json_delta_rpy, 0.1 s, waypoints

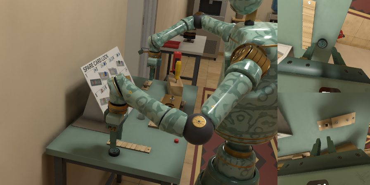R 498 -293 80, 1 -1 -100, 1 -100 1, 21. L 475 395 60, 1 0 -100, -1 100 0, 55. Base. Camera 209 1251 613, 21 -90 -37, -96 -26 8

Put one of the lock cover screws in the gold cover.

{"right": {"position": {"x": 27.4, "y": -51.8, "z": -22.9}, "rotation": {"roll": -0.1, "pitch": -0.9, "yaw": 0.0}}, "left": {"position": {"x": -0.1, "y": -0.8, "z": -0.3}, "rotation": {"roll": 0.2, "pitch": 0.2, "yaw": 0.2}}, "base": {"forward": 0.0, "left": -0.7, "turn_left": 0.0}}
